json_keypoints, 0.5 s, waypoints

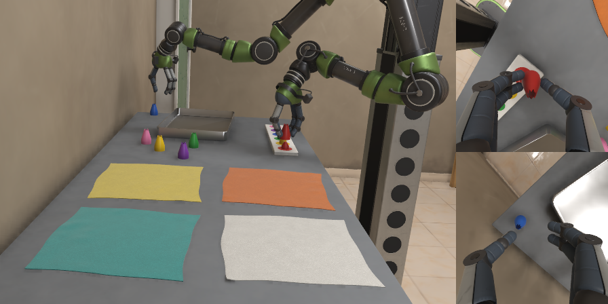R 717 -335 108, 0 1 -100, -82 58 1, 50, tips 0 -34 145, 12 33 146, -12 33 146. L 280 159 74, 0 0 -100, 83 56 1, 25, tips 0 22 145, 12 -20 146, -12 -21 147. Base. Camera 490 1510 397, -3 -96 -28, -100 1 5
{"right": {"points": [717.2, -335.3, 228.1, 745.6, -355.0, 108.0, 688.3, -314.3, 108.3], "thumb": [0.0, -34.2, 145.3], "index": [11.5, 33.2, 146.3], "middle": [-11.5, 33.2, 146.3]}, "left": {"points": [279.4, 158.2, 194.3, 298.5, 171.5, 74.4, 261.4, 146.0, 74.1], "thumb": [0.0, 21.6, 145.2], "index": [11.5, -20.0, 146.0], "middle": [-11.5, -21.0, 146.6]}, "base": [0.0, 0.0, 0.000]}

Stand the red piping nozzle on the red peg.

{"right": {"points": [717.1, -335.7, 228.1, 745.5, -355.3, 107.9, 688.2, -314.6, 108.3], "thumb": [0.0, -34.5, 145.3], "index": [11.5, 32.5, 146.7], "middle": [-11.5, 32.5, 146.7]}, "left": {"points": [273.4, 133.0, 187.5, 285.8, 141.7, 67.5, 260.9, 124.7, 67.5], "thumb": [0.0, 18.7, 144.4], "index": [11.5, -17.5, 145.4], "middle": [-11.5, -17.6, 145.7]}, "base": [0.0, -0.1, 0.000]}
